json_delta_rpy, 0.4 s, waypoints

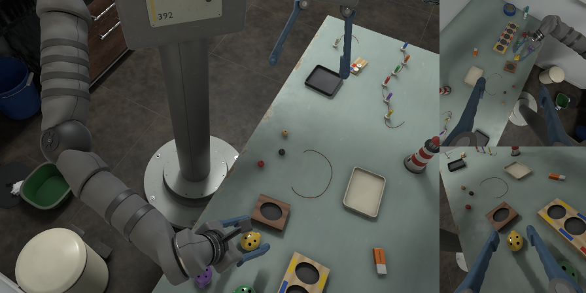R 589 39 57, -22 67 -71, 95 31 0, 66. L 383 189 376, 43 -25 -87, -44 -90 4, 124. Camera 814 -111 870, -51 15 -85, 25 97 1

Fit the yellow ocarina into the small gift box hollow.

{"right": {"position": {"x": 0.1, "y": -0.4, "z": -25.3}, "rotation": {"roll": 0.0, "pitch": 0.0, "yaw": 3.0}}, "left": {"rotation": {"roll": -0.1, "pitch": 0.0, "yaw": 0.0}}}
